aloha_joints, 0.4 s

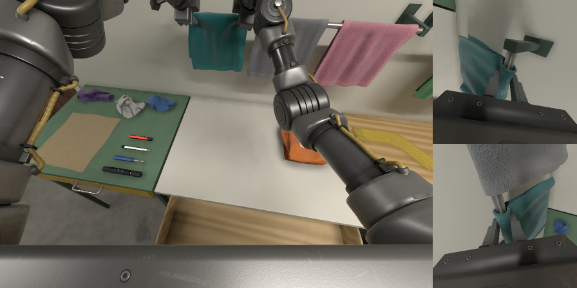R joints 72 -8 -15 60 -7 -78 -60, 842 -91 1324, 80 6 -59, -59 11 -80, 23. L joints 109 -1 -116 35 -41 8 38, 872 80 1323, 77 -20 -60, 60 -10 80, 23. Torso joints 871. Base. Head 0 54. Camera 127 -1 1557, 58 0 -82, 0 -100 0
[1.908, -0.012, -2.030, 0.609, -0.721, 0.133, 0.661, 0.21, 1.265, -0.132, -0.267, 1.040, -0.124, -1.369, -1.049, 0.21, 0.871, 0.000, 0.000, 0.000, -0.001, 0.950]

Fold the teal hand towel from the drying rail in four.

[1.932, 0.025, -2.007, 0.697, -0.737, 0.090, 0.679, 0.18, 1.254, -0.133, -0.266, 1.087, -0.127, -1.404, -1.046, 0.18, 0.871, 0.000, 0.000, 0.000, 0.000, 0.950]
